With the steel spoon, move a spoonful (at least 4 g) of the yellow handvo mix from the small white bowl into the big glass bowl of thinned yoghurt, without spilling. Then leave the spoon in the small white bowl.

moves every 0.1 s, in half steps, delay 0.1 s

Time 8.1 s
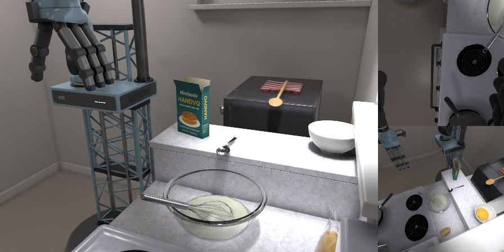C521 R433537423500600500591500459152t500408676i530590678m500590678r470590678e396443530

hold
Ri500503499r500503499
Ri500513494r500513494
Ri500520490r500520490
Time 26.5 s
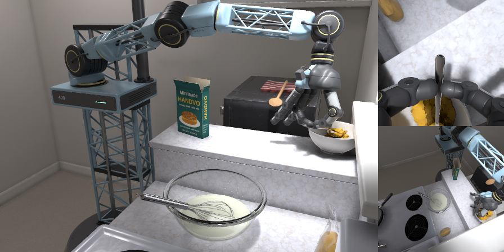C521 R588586460489597477446514583002t500484658i530615665m500509660r470615665e489517521

R494504499525504484500
R493510497525502484500
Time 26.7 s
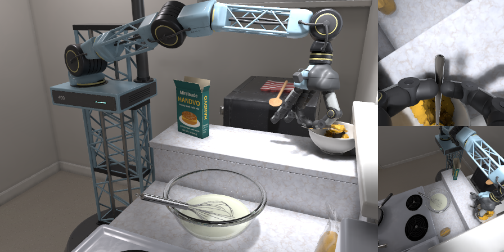C521 R588586460493598484448510585002t500484658i530615665m500509660r470615665e488517519

R491508497524502482500e452490448
R491506497522500479500e442480440
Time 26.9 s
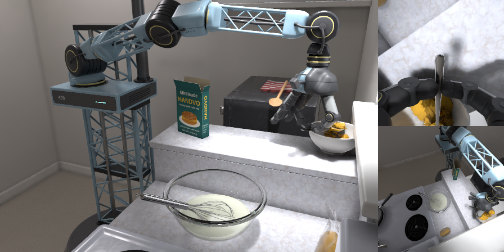C521 R587588460499600493449506586002t500484658i530615665m500509660r470615665e484516515

R486500493518500479500e436472441
R478492492514500481500e433468448
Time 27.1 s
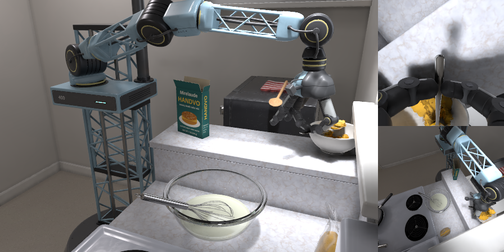C521 R587589460507600500450504586002t500484658i530615665m500509660r470615665e478514509

R473488496512500482500e435462454
R471484495512500485500
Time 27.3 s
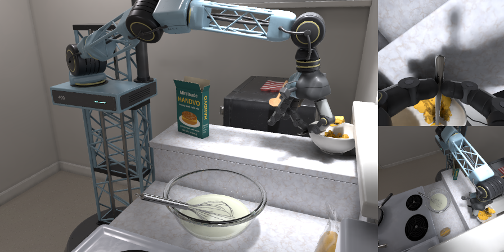C521 R584587459515599505450503587002t500484658i530615665m500509660r470615665e467509501

R470482493510500486500
R471482495510500486500
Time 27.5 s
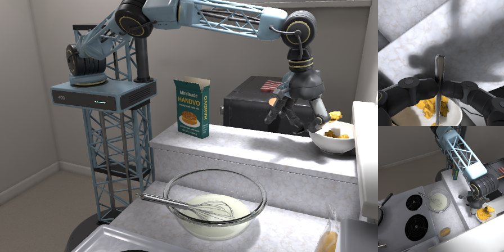C521 R581586459519598508450503587002t500484658i530615665m500509660r470615665e464507500

R476484496509500487500
R482488497506500491500
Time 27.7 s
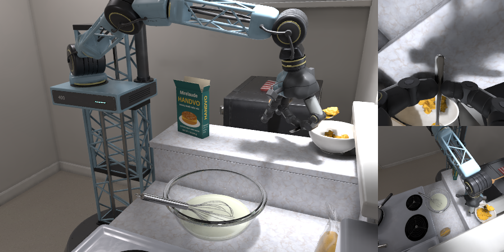C521 R579584458523597511451502587002t500484658i530615665m500509660r470615665e457503496

R490494499
hold
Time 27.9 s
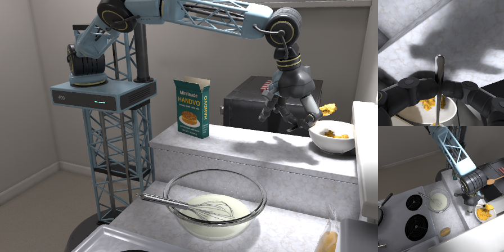C521 R577583458526596512451502587002t500484658i530615665m500509660r470615665e453502494

hold
hold
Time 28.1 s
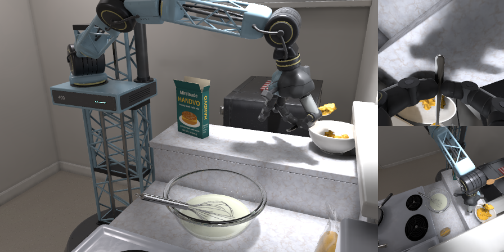C521 R577583458526596513451502587002t500484658i530615665m500509660r470615665e453502494

hold
hold
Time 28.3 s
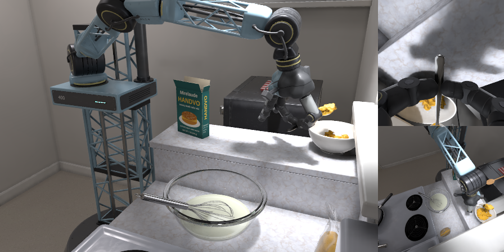C521 R577583458526596513451502587002t500484658i530615665m500509660r470615665e453502494

R491500497
R477500494
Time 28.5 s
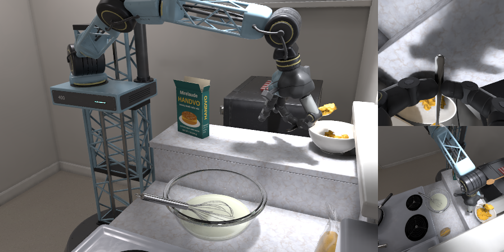C521 R577583458526596513451502587002t500484658i530615665m500509660r470615665e453502494

R456500483502502499500
R437500476502504499500
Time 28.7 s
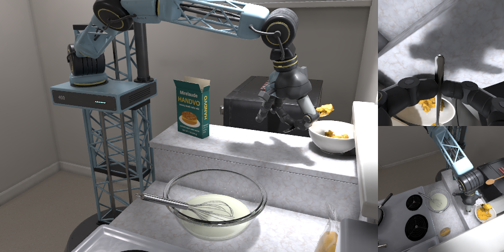C521 R574583457526596512451502587002t500484658i530615665m500509660r470615665e451501493

R419502471501506502500
R407502470501508502500
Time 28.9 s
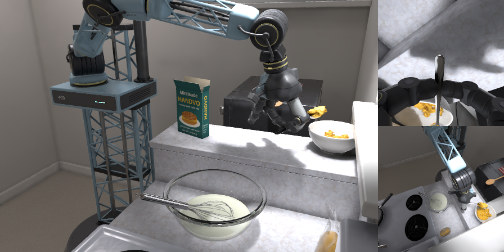C521 R566584454527596512453502588002t500484658i530615665m500509660r470615665e444498491

R403502467503506501500
R402502466503506501500
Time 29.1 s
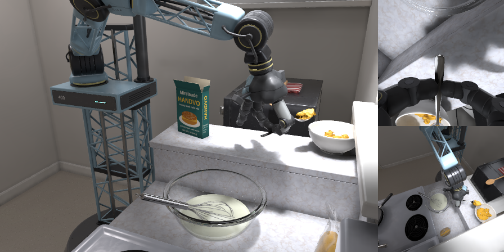C521 R553584450527596512456501590002t500484658i530615665m500509660r470615665e431492488

R403504465503506501500
R402504466503506501500
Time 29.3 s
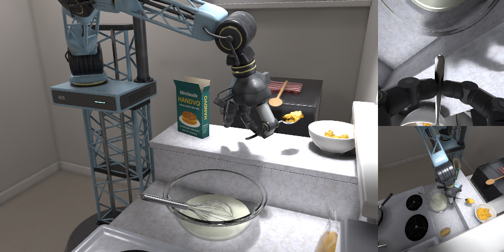C521 R545585447527596512458501591002t500484658i530615665m500509660r470615665e427490488

R402502466504508502500
R402504466502508503500
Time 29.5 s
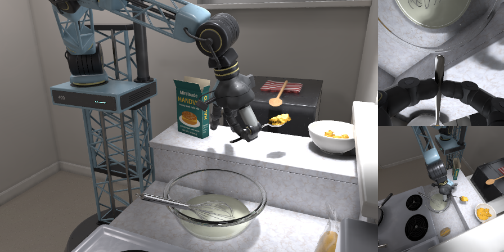C521 R534585444527596512460500592002t500484658i530615665m500509660r470615665e418487487

R405506466501506502500
R405508466501506502500
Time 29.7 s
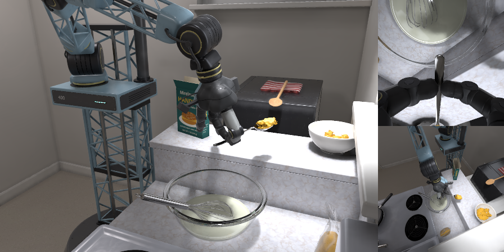C521 R521586439527596511463499593002t500484658i530615665m500509660r470615665e407484486

R405514466
R408522469502504503500
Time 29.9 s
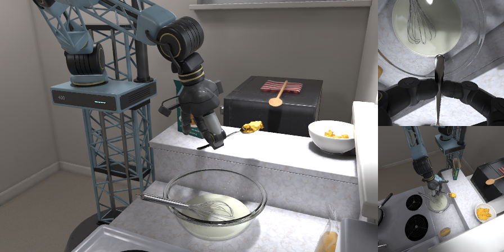C521 R513587437527596511465499594002t500484658i530615665m500509660r470615665e403483487

R410532470
R412538471499502503500
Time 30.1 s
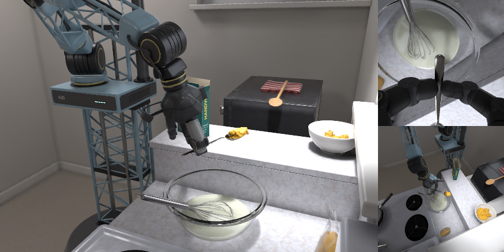C521 R503590433526596511466498594002t500484658i530615665m500509660r470615665e396482486

R415540471499500506500
R423538473498498511500
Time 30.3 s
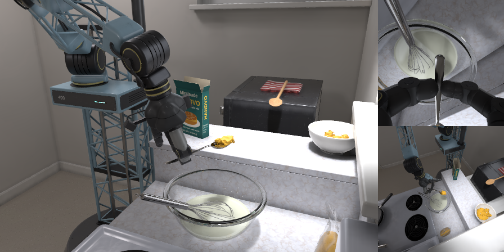C521 R493594430525596510467498594002t500484658i530615665m500509660r470615665e390483486

R439526475494496520500
R459510477490494528500
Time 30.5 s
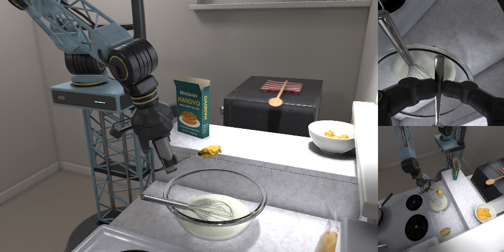C521 R483599427517598509465497594002t500484658i530615665m500509660r470615665e388483486

R485492484486492533500
R502480489484490534500
